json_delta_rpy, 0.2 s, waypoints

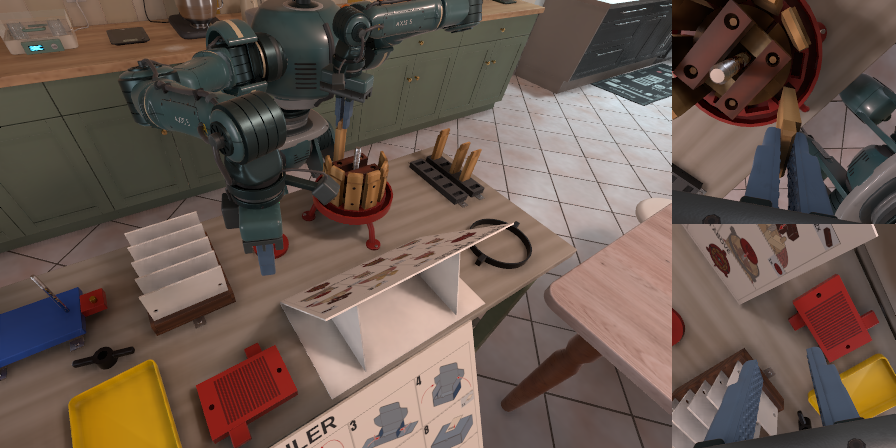R 550 -429 286, 0 0 -100, 89 -45 0, 36. L 285 -63 270, -2 0 -100, -92 -40 2, 8. Base. Camera 845 -563 677, -52 47 -71, 62 78 6

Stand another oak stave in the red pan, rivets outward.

{"right": {"position": {"x": -0.2, "y": -0.2, "z": 0.3}}, "left": {"position": {"x": -7.5, "y": -41.0, "z": -6.0}, "rotation": {"roll": -0.4, "pitch": -0.2, "yaw": 4.0}, "grip": 0.00}, "base": {"forward": -0.1, "left": -0.2, "turn_left": 0.0}}
